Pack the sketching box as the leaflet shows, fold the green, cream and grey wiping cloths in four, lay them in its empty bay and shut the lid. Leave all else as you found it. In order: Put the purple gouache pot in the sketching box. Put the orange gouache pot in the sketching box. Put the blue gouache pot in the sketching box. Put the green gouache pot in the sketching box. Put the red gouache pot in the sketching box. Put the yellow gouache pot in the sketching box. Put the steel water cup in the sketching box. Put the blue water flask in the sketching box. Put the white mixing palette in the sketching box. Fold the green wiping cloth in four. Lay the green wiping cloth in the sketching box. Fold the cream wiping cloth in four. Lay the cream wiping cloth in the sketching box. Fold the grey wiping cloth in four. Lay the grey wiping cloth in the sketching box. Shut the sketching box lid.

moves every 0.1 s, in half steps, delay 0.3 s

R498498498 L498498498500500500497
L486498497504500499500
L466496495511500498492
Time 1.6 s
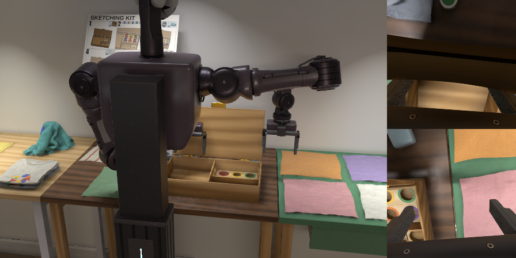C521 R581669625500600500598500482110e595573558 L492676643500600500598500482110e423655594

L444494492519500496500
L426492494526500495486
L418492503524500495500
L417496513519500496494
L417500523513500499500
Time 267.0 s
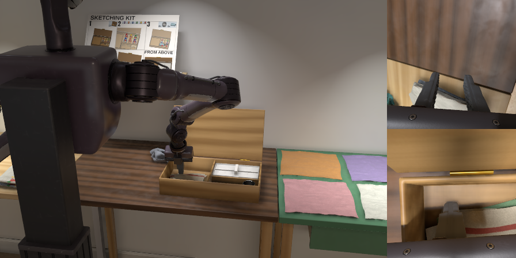C521 R483698640506595531599499486000e521591571 L364677623508590542484543411036e330635517

R486502499
hold
hold
hold
R500502500
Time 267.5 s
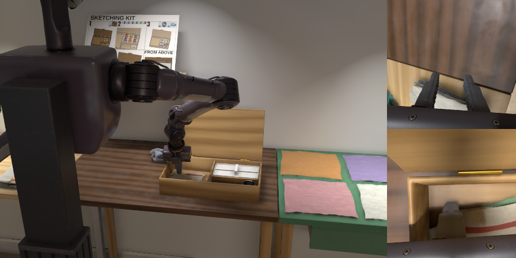C521 R481698641505595531599499486000e521592572 L364677623508590542484543411036e330635517

R504502503
R509502504500502500500
R513502507
R513502505
R510500502
R506496501
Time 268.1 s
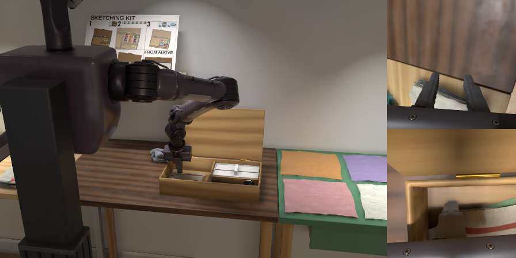C521 R482698642506595531599499485000e521592572 L364677623508590542484543411036e330635516

R504488499
R501474496
R498464491
R498476491
hold
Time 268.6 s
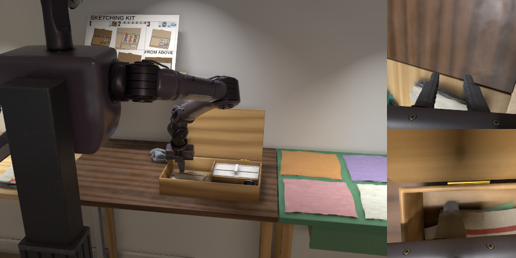C521 R484697642506595530599499485000e521591571 L364677623508591542484543411036e330635516

R498498500
hold
R498494498
R499478494e504488499
R497460487e509480494
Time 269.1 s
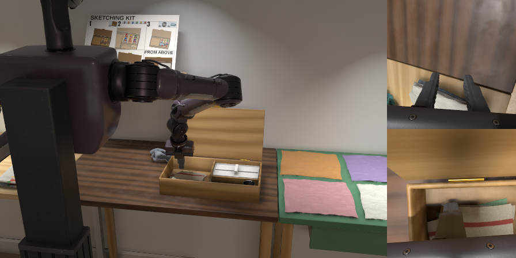C521 R484692642506595530599499485000e523589570 L364677623508590542484543411036e330635516

R492440478500498500500e513472488
R485428474500496498510
R462438478500492498508
R436454482499490496511
R422470494499488496500
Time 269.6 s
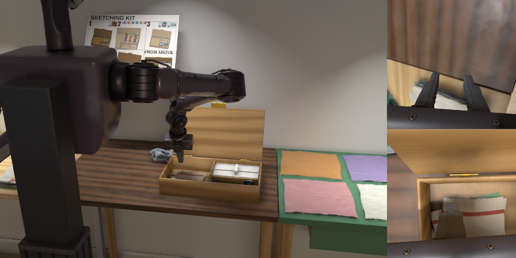C521 R483682638505595531599499486000e525585568 L364677623508591542484543411036e330635516

R415482505499486496504
R416494513501486496500e452504561
R418502521503484496505e448504561
R420508528503482496500e441512557
R425512535503482496500e440512553
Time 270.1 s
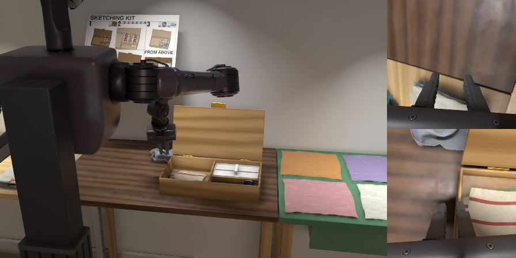C521 R464672637505595531600496497014e521583575 L364677623508591542484543411036e330635516

R442518551503482496500
R462524565501484496500
R479528571501488496500
R490528576501490496500
R503532574500492498500
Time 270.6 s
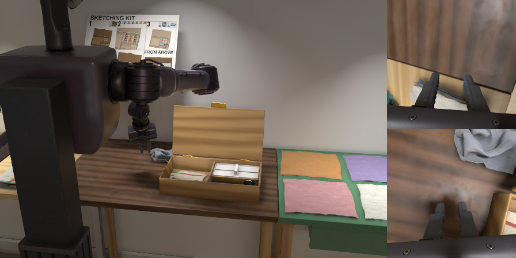C521 R445676648504594534599492513019e506585590 L364677623508590542484543411036e330635516

R509534571502494498500e455510521
R515534563502496498500
R517528553
R519524537
R515518526
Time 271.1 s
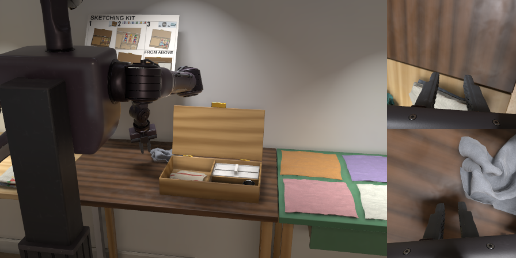C521 R444686669504594534597489521019e492589597 L364677623508591542484543411036e330635516

R510510512
hold
hold
hold
hold
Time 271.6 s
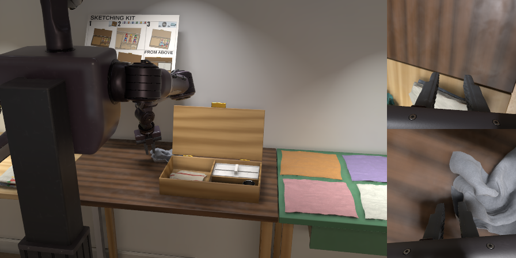C521 R448691677504594534597489521019e485592599 L364677623508591542484543411036e330635516

hold
hold
R501498496
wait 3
R502512502
R501524506
R501530504
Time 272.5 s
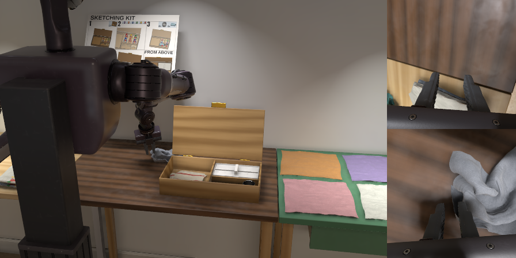C521 R448691677504594534597488521019e485592599 L364677623508591542484543411036e330635516

R504530503
R504524503
R504516501
R502508500
hold
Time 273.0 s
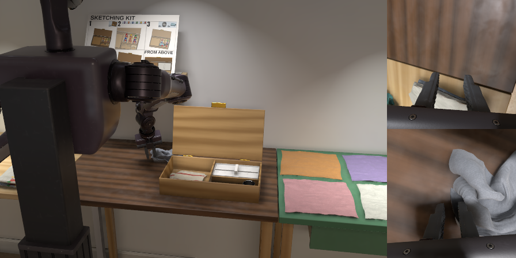C521 R448697679504594534597488521019e481596599 L364677623508591542484543411036e330635516

hold
hold
R500498498500500500492
hold
hold
hold
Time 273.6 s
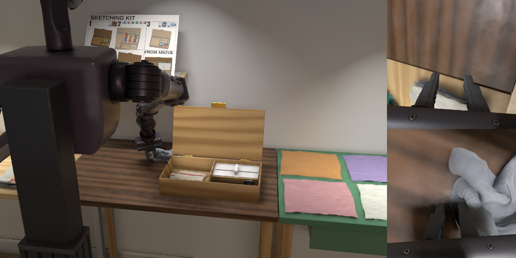C521 R448700679504594534597488521019e480597599 L364677623508591542484543411036e330635516

hold
R503498496500500500496
hold
R500498498500500500497
hold
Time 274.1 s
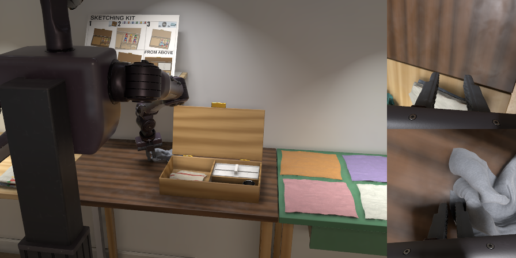C521 R448700679504594534597489522005e479597599 L364677623508591542484543411036e330635516

hold
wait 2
R497486495 L502498498499498496503
R491470492 L506496499500494490504
R486454491502498500500e513472507 L510496500501488484500
R480450488 L509496498499486484500
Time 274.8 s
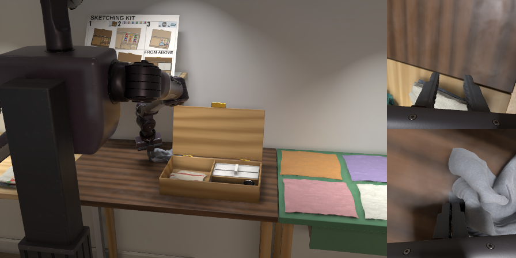C521 R448700679504594534597488522002e479597599 L364677623508590542484543411036e330635516

R486466491 L507496497501492488500e550506504
L502498498501498496500e493508513
Le461506518
R496498497 L500500500500500500503e457506522
R488482491502496500500 L504498499500496492500e486506516
